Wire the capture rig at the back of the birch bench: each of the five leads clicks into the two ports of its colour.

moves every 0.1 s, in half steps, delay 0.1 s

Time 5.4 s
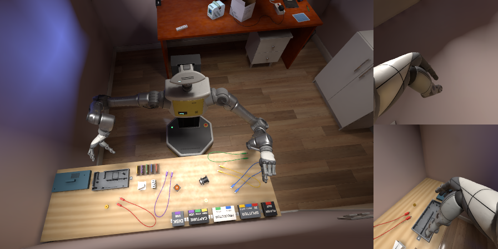C563 R365753323518582446405500469104t509490633i525612635m506613635r489613631e338754422 L593729285491531406517594530007t516466634i517433635m507453581r490457572e631799395

L440546492471518436500e518476512
L445550492464504396500
L469530494451488368500
L490504497442480365500
L501488498439480370500e529428505
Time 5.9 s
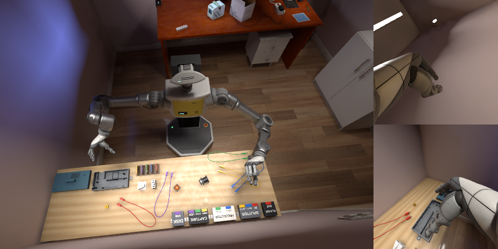C563 R365753323518582446405500469104t509490633i525612635m506613635r489613631e338754422 L579735282497498400583555496007t516466634i517433635m507453581r490457572e636790398

L505484498439482375500e527428506
L506486501439486378500e522430505
L505492503440490380500e520430509
L502500505443496380500e517430507
L495512509447504380500e514434508
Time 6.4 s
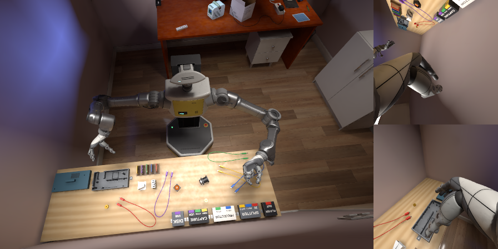C563 R365753323518582446405500469104t509490633i525612635m506613635r489613631e338754422 L579731282480450416583446512007t516466634i517433635m507453581r490457572e643772400

L489526512453512383500e511436506
L481542517459520384500e506438501
L481556522465526385500e504442497
L488568525471532391500e503444499
L500572530479534397500e500450500
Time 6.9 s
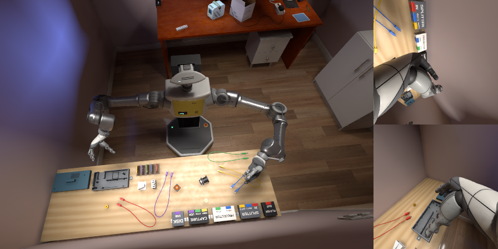C563 R365753323518582446405500469104t509490633i525612635m506613635r489613631e338754422 L573739286426468440507409540007t516466634i517433635m507453581r490457572e645756402

L513570530484534404500e499448502
L527568531488534414500e497456501
L537556527494532424500e500466504
L542548528498528433500e497468501
L544540524501524441500e497474501
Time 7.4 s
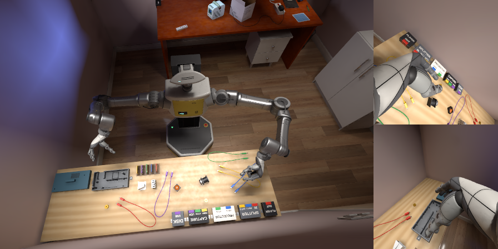C563 R365753323518582446405500469104t509490633i525612635m506613635r489613631e338754422 L577763295414542470450442564007t516466634i517433635m507453581r490457572e646744403

L540532522500520450500e498478504
L535524519501518462500e500486504
L528516515502514471500e499488502
L522510510503508481500
L512504507501504489500
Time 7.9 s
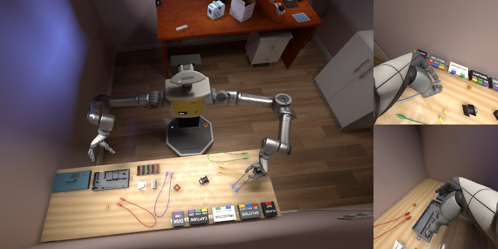C563 R365753323518582446405500469104t509490633i525612635m506613635r489613631e338754422 L587772300433573484443464574007t516466634i517433635m507453581r490457572e645738405

L504500505
L501498503501500498500
hold
hold
L499500502
